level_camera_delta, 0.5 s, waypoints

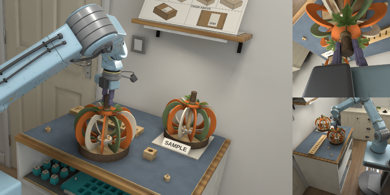R -90 392 993, 0 100 0, -69 0 72, 25. Base. Camera 610, 4 34 94, 99 -12 0

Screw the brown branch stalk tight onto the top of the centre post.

R491503497500585500494 B500500500
